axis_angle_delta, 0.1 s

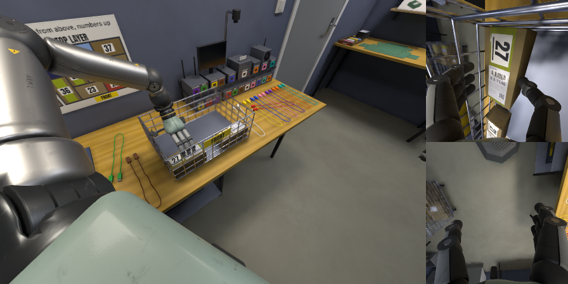R 439 -305 394, 0 0 -100, 48 88 0, 126, tips 0 -75 145, 23 74 147, 0 74 147, -23 74 147. L 418 339 105, -24 -54 -81, 34 73 -59, 80, tips 0 49 145, 23 -48 146, 0 -49 146, -23 -49 146. Base. Head 29 49. Camera 123 39 615, 58 32 -75, 48 -88 0

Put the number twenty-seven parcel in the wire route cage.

right position: 0.0 0.0 0.0
left position: 0.0 -0.1 0.0; gripper: 8.1; thumb: 0.0 0.1 -0.1; index: 0.0 0.0 0.0; middle: 0.0 0.0 0.0; ring: 0.0 -0.1 0.0
base: 0.0 0.0 0.0
